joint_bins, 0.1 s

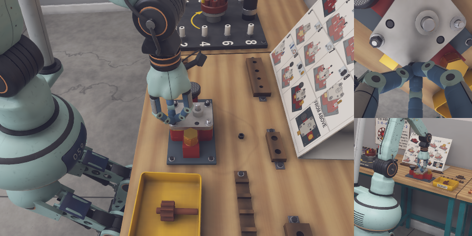R joints 5 1 121 1 46 66, 353 -31 905, 1 0 -100, 32 -95 0, 0, tips 0 -6 146, 9 1 146, -2 6 145. Torso joints 162. Base. Camera 467 -460 1359, -16 67 -72, 98 17 -7

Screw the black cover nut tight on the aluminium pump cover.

128 128 128 128 128 173 2 128 128 128 128 128 128 128 128 128 128 128 128 128
